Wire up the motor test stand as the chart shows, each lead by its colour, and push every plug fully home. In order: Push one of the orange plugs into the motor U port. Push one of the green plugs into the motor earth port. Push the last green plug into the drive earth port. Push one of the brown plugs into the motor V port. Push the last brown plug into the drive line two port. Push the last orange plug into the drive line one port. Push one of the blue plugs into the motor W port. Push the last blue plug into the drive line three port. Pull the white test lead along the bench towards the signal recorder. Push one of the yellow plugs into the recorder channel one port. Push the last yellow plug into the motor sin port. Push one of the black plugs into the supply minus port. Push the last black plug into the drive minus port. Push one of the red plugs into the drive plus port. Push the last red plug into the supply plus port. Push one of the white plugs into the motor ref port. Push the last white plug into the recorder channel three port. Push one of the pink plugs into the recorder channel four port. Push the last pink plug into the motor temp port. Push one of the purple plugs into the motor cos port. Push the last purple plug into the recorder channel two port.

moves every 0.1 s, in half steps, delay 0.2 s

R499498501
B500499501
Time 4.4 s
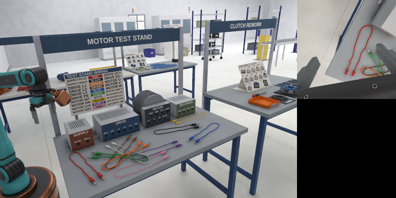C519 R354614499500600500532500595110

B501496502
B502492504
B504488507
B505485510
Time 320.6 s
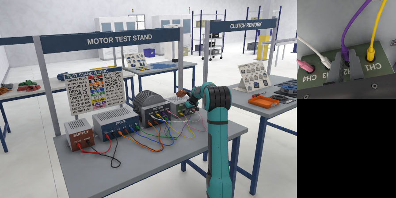C519 R568676637475587543414500449012

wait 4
R499498499500500500505
R497500503
R495500507500498500500
R492500509
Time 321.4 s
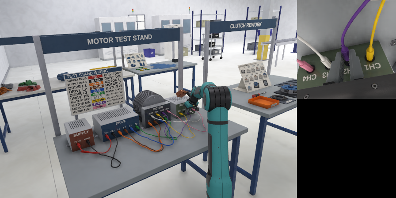C519 R567676636475587543414500449012

R492498509
R492498509500500500500
R491498511
R491498514
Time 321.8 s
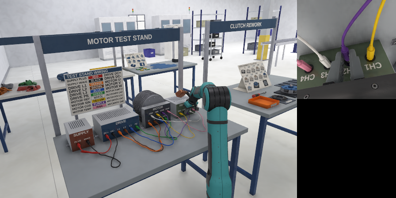C519 R567676638475587542414500448012

R491498514
R491498514
R489498515
R486498518
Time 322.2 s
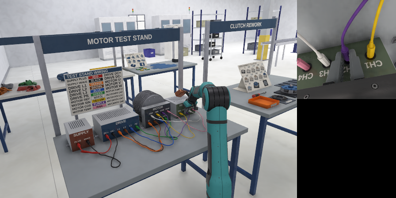C519 R566676639475587542414500448012

R489498515
hold
hold
R496498504503500500490
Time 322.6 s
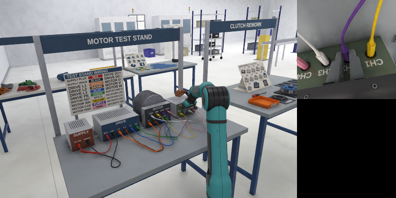C519 R565676641475588541414500448012

R499498499500500500500
R500498497
R499498499500498500511
hold
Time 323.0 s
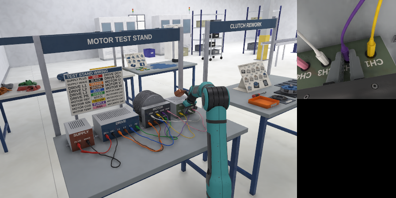C519 R565676641476588540414500448012

hold
hold
hold
hold
